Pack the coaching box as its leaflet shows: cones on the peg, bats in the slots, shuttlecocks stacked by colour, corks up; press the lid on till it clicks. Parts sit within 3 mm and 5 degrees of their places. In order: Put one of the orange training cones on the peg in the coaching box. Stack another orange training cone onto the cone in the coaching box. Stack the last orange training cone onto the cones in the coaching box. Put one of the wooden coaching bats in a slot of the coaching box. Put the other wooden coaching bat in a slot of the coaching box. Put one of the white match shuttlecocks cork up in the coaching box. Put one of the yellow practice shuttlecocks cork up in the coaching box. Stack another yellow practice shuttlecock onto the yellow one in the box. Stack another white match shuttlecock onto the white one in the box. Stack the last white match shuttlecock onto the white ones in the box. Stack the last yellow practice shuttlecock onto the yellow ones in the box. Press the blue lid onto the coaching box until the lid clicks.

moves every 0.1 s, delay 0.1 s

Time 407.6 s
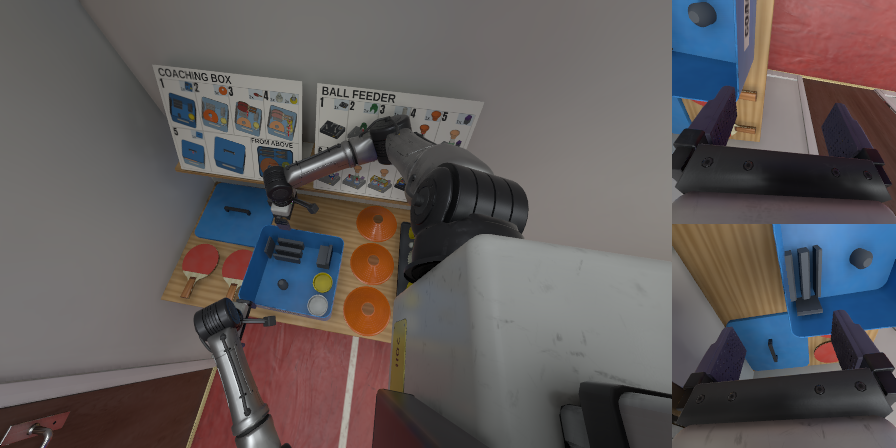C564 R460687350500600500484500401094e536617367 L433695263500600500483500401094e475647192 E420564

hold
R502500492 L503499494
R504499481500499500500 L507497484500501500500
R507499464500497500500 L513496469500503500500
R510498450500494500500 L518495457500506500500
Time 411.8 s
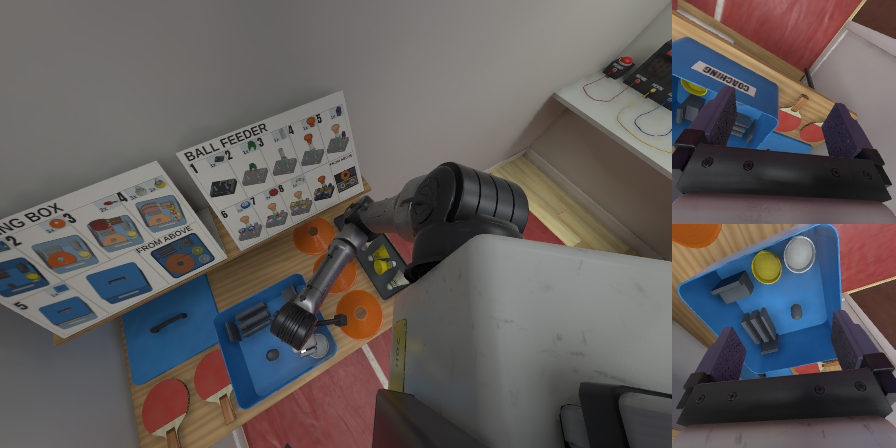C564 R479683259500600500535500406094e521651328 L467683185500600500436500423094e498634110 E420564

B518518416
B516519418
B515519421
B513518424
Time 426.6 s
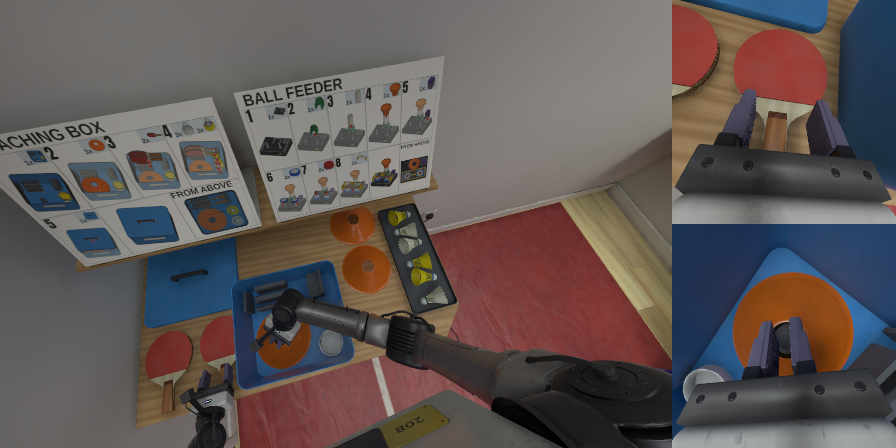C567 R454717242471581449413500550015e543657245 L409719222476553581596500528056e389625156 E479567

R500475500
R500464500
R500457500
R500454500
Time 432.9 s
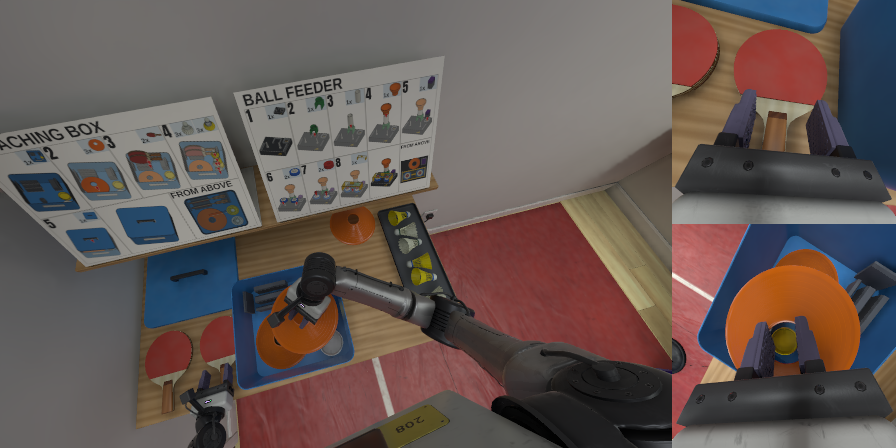C567 R474673255469583453417501556025e563657256 L409719222476553581596500528056e389625156 E479567

R462504477
R475502485500499500500e478497497
R489501493
R497501499
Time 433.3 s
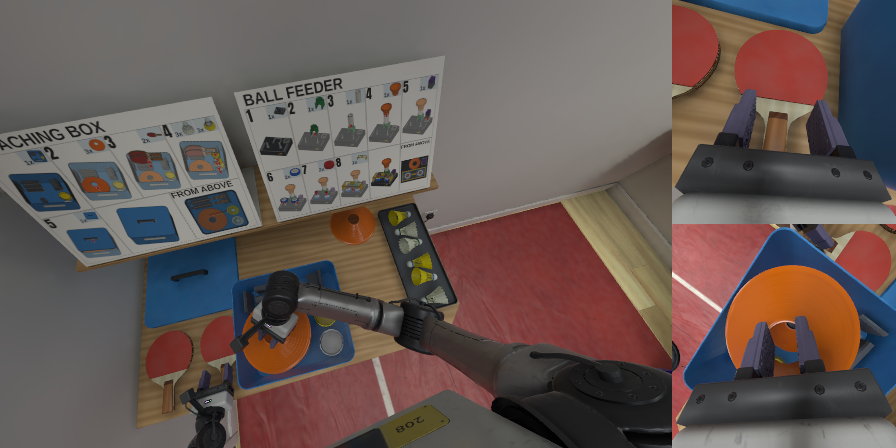C567 R457674245472582450413501550025e548656253 L409719222476553581596500528056e389625156 E479567

hold
hold
R502499504497500503500
R504498506493500505500
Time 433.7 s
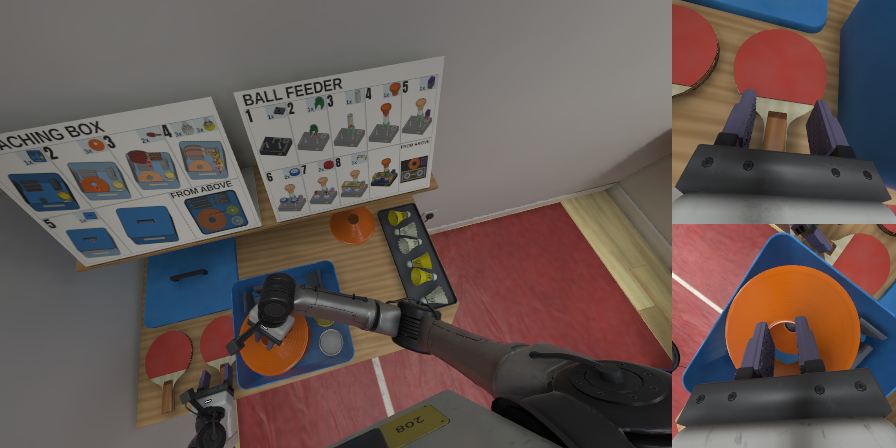C567 R456675244472582450413501550025e547656253 L409719222476553581596500528056e389625156 E479567

R504499505
hold
hold
hold
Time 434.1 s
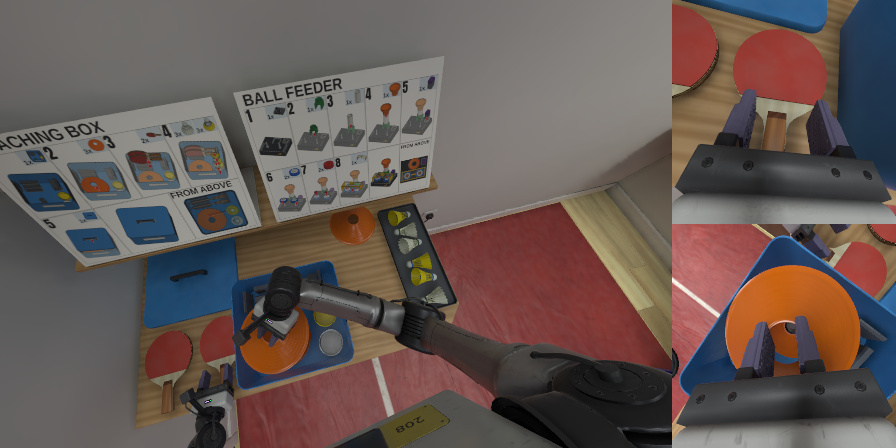C567 R457674246468577445413500550025e549656253 L409719222476553581596500528056e389625156 E479567

hold
R499511499
R498524498
R498538497
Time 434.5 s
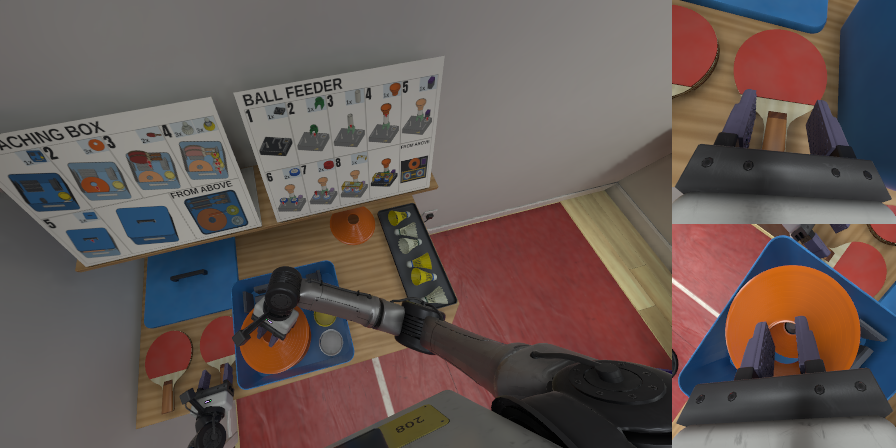C567 R457676246468577445413500550025e550656253 L409719222476553581596500528056e389625156 E479567

R497547496
R497551496
R497550497
R498543498
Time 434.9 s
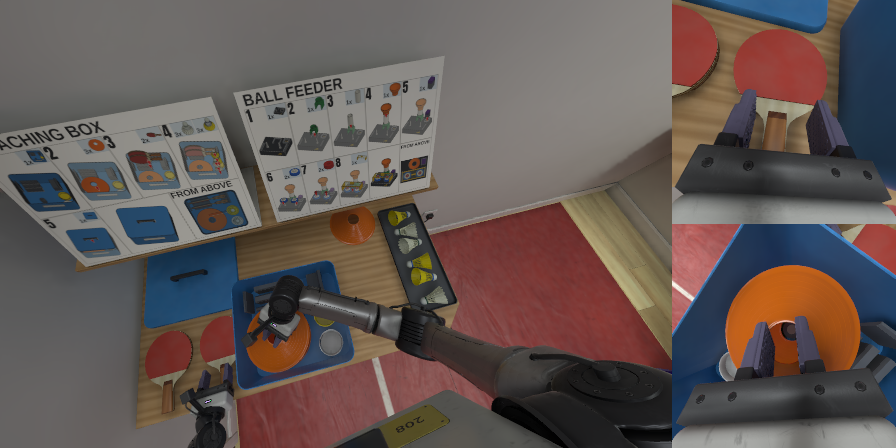C567 R456695244469577445413500550025e549657249 L409719222476553581596500528056e389625156 E479567

R499534498
R499526499
R499520499
R499514500
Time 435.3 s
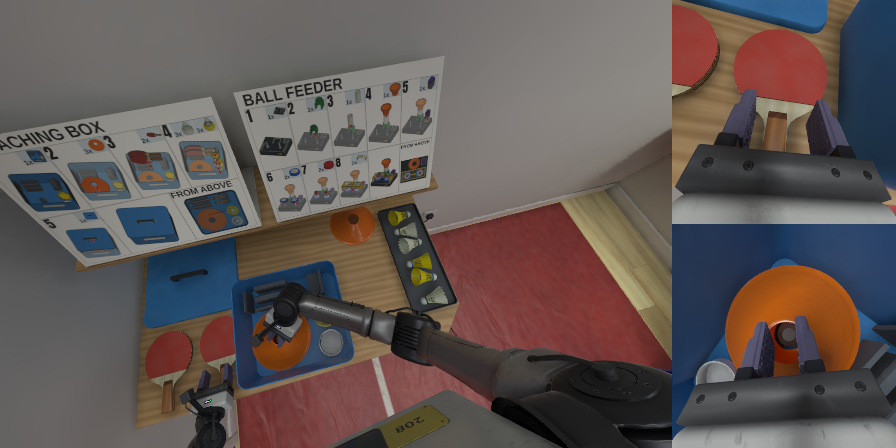C567 R455711243469577445413500550025e546657247 L409719222476553581596500528056e389625156 E479567

R499511500
R500508500
R500506500
R500504500
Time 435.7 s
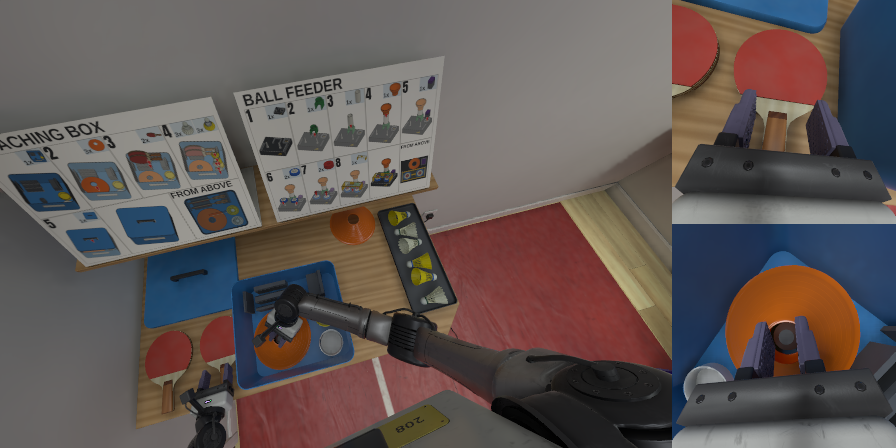C567 R455716243468577445413500550025e544657247 L409719222476553581596500528056e389625156 E479567

hold
hold
R500500500500500500490
hold
hold
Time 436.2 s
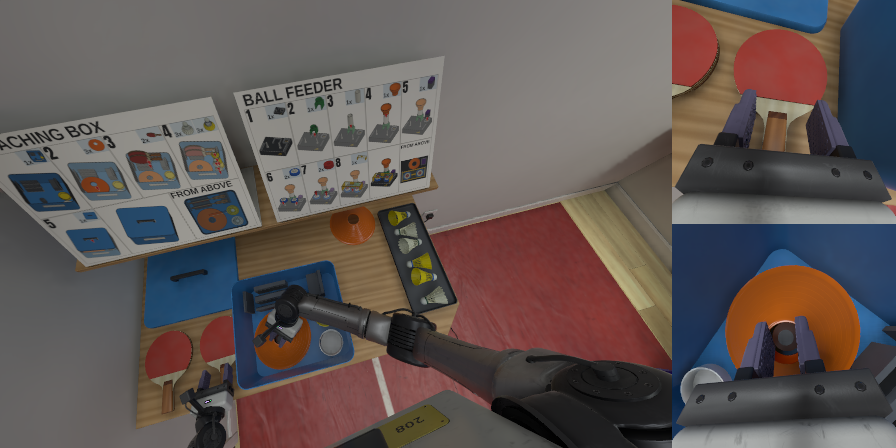C567 R455717243468577445413500550025e544657246 L409719222476553581596500528056e389625156 E479567

hold
hold
hold
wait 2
R500487500
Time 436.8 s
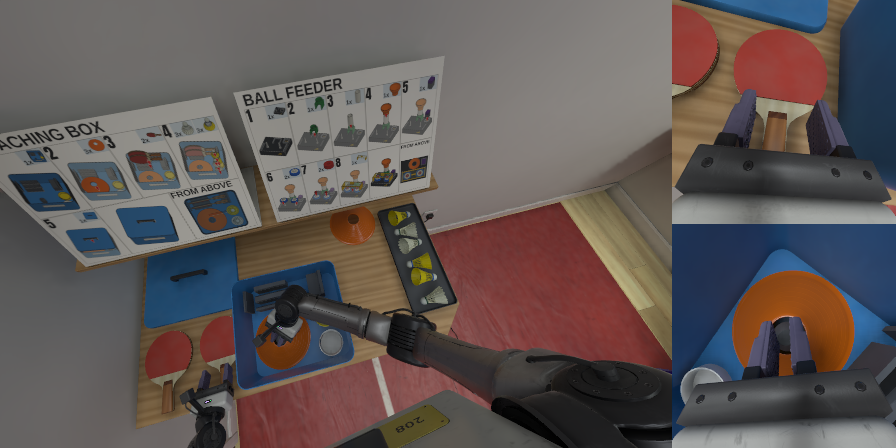C567 R455717243468577445413500550015e544657246 L409719222476553581596500528056e389625156 E479567

R500473500e510501504
R500461500e511501506
R500454500
R502454502500500500500
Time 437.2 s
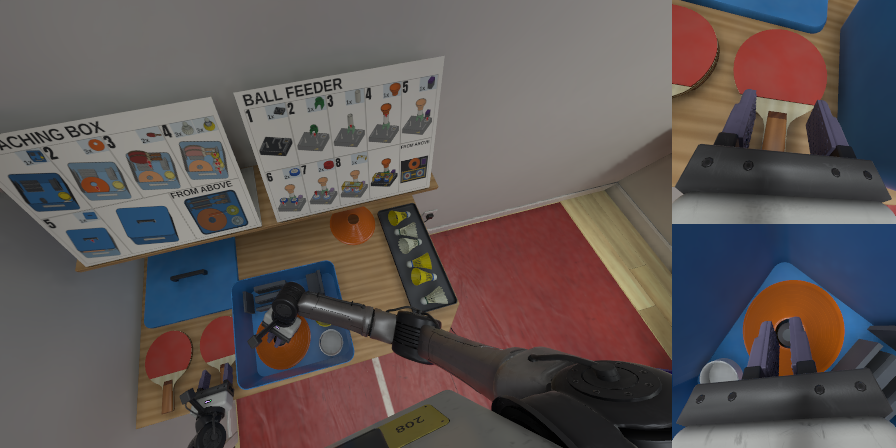C567 R455704243468577445413500550015e547657248 L409719222476553581596500528056e389625156 E479567

R505458506
R514464517501503499500
R524469530501506497500
R532471539502512494500
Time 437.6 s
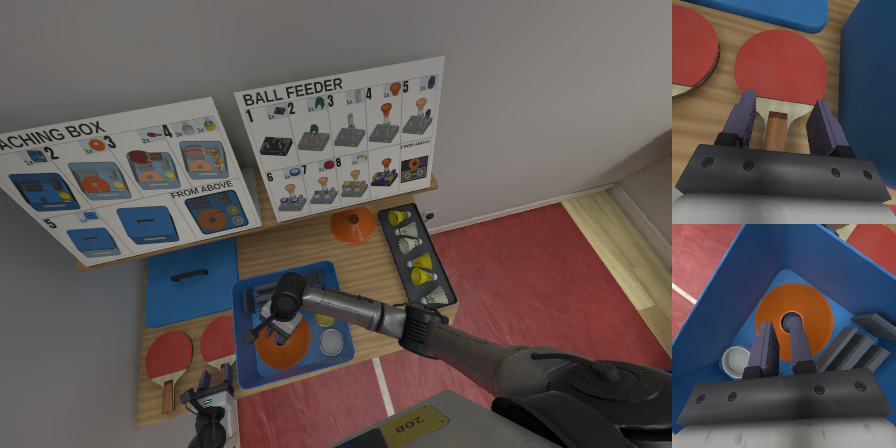C567 R459687248467578447415500553015e552657251 L409719222476553581596500528056e389625156 E479567

R535471544504518493500
R538478548505523492500
R541488550505527492500
R542500551504528494500e537498503
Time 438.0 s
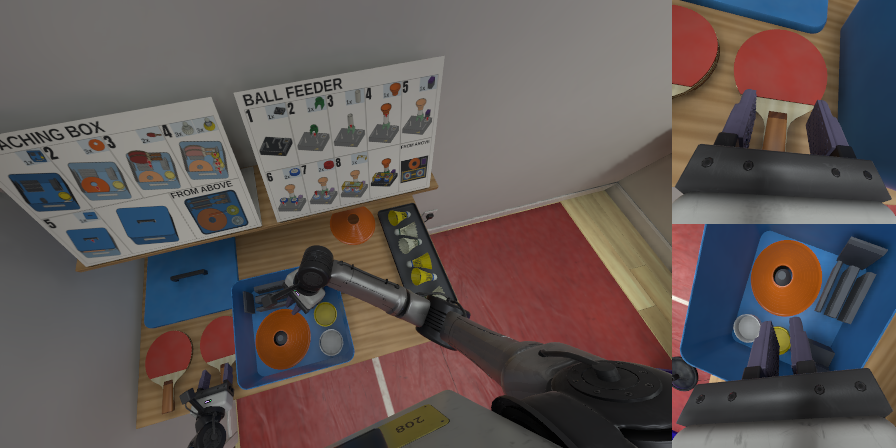C567 R474676268463585462434504575015e563657256 L409719222476553581596500528056e389625156 E479567

R543510551504528495500
R542518550504529497500
R541524547503529499500
R540530545503529500500
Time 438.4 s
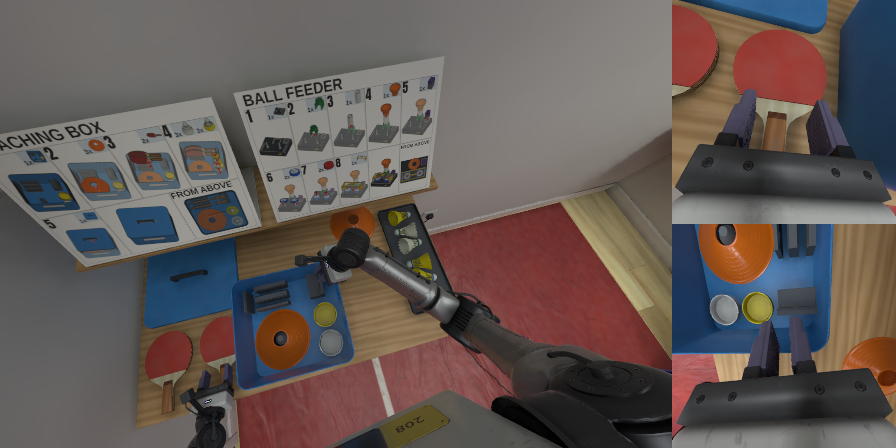C567 R492681289456589485471502596015e579656255 L409719222476553581596500528056e389625156 E479567

R539533546503529502500
R538534546503529504500e516500484
R536533547502528505500e510500488
R533532549502526506500e502501494
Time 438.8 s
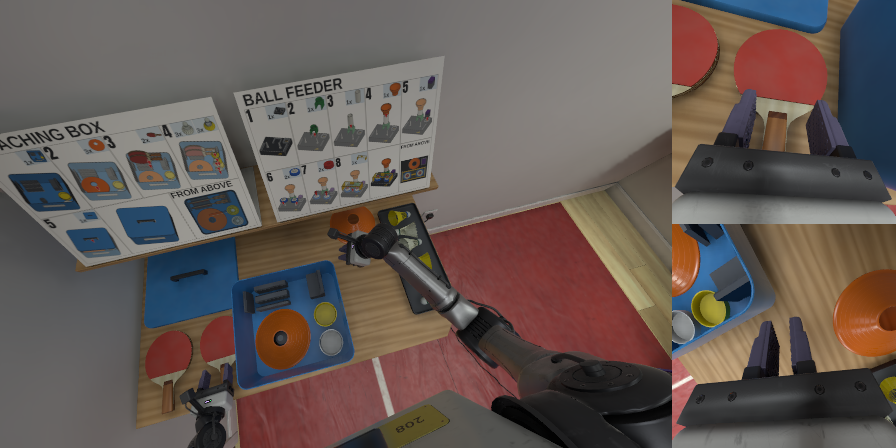C567 R508695309451587507513499599015e588656248 L409719222476553581596500528056e389625156 E479567

R528531551502522506500
R516526553501516505500
R504520556501510503500
R494516558
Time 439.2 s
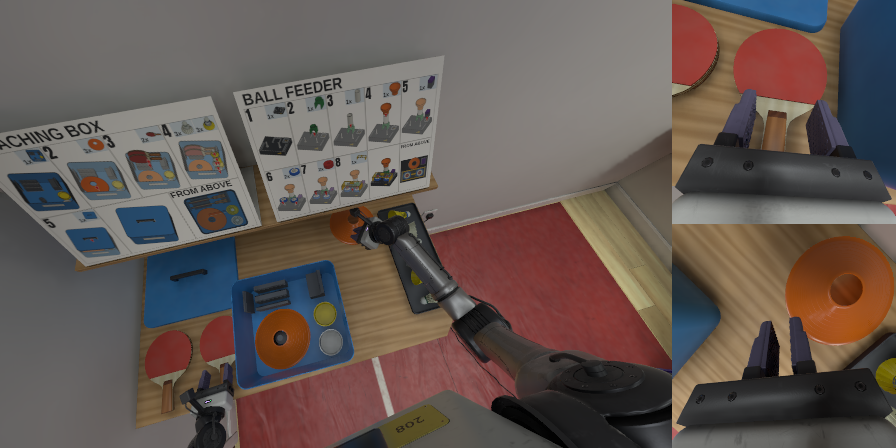C567 R518706331448583523540500591015e586656250 L409719222476553581596500528056e389625156 E479567

R491514557
R492510546
R494506530
R496504513500500500500
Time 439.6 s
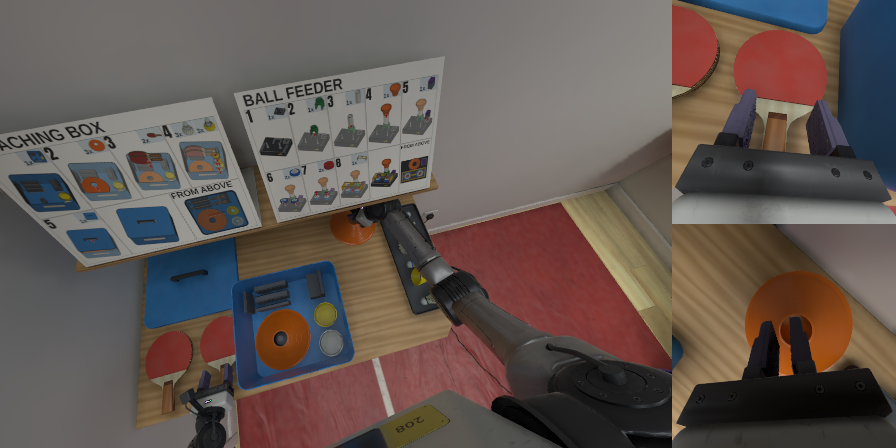C567 R515712352448582524542500591015e573652268 L409719223476553581596500528056e389625155 E479567

R498502504
hold
hold
R501508500
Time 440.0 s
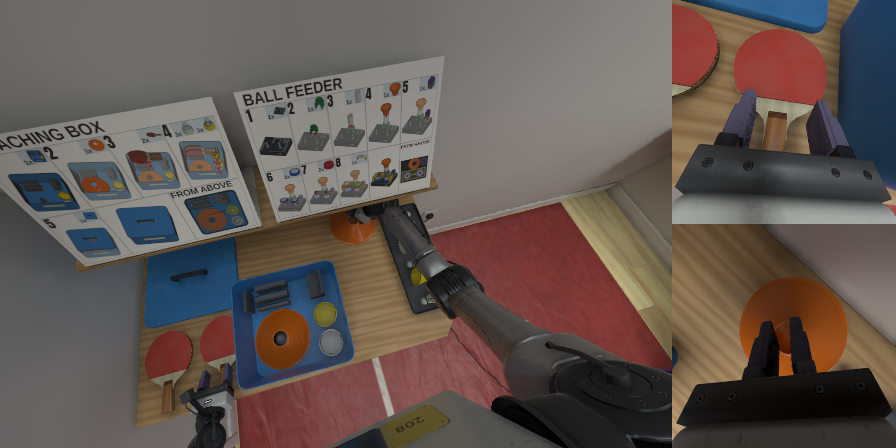C567 R514712354448582524542500591015e570650272 L409719222476553581596500528056e389625156 E479567

R502517500
R502519500
R501516500
R500513500
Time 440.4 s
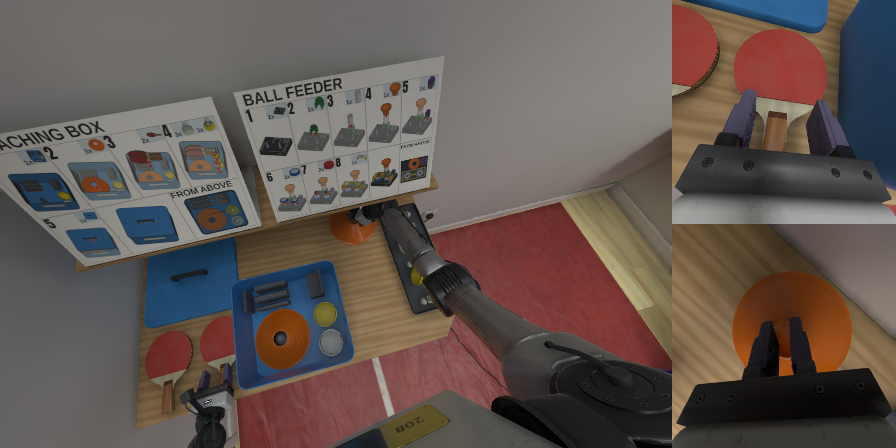C567 R515719354448582524542500591015e568650273 L409719222476553581596500528056e389625156 E479567

R500510500
R500508500
R500506500500500500513
R500504500
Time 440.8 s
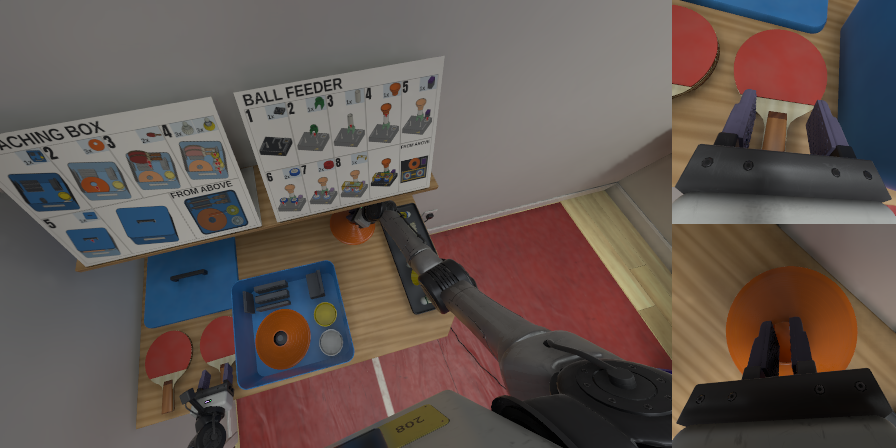C567 R515723354448582524542500591015e566649275 L409719222476553581596500528056e389625156 E479567

hold
hold
hold
hold
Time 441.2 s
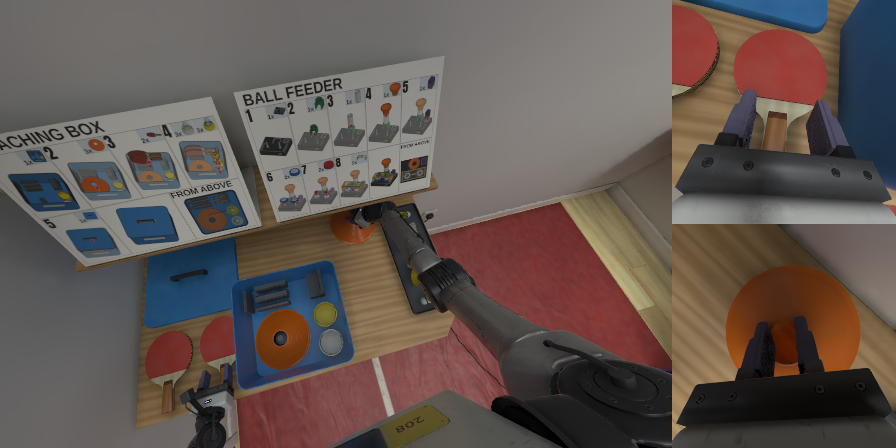C567 R515724355448582524542500591025e565648276 L409719222476553581596500528056e389625156 E479567

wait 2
R500490499e510502495
R502479495e519506488
R507474481e529512473
R512472465e536515460
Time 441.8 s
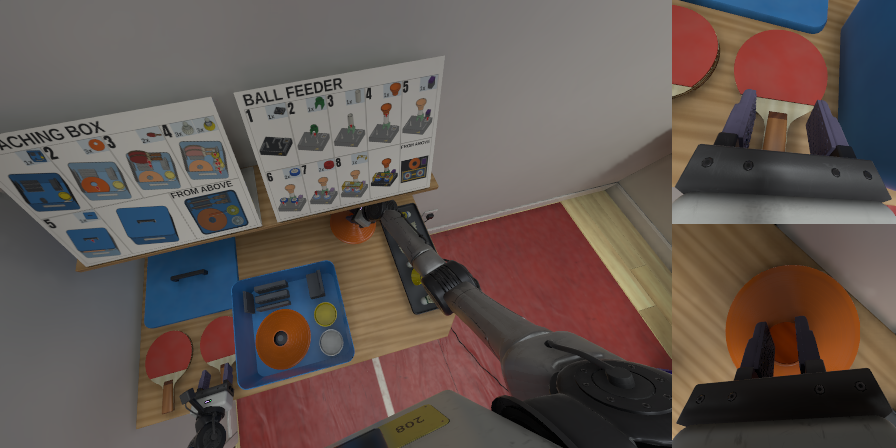C567 R515719354448582524542500591026e569650273 L409719222476553581596500528056e389625156 E479567

R516471452e541513452
R518468448e541509451
R518468447500499500500e540504452
R518468446500497499500e538500457
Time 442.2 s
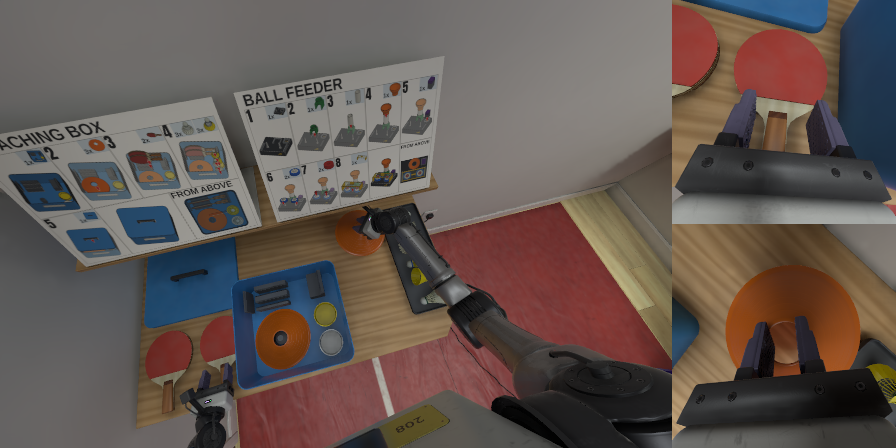C567 R521706335449582524542500591026e585655254 L409719222476553581596500528056e389625156 E479567

R517469446500492497500e538494465
R515470447500486495500e538489476
R512469447499479494500e539485487
R509469445499474493500e537483496
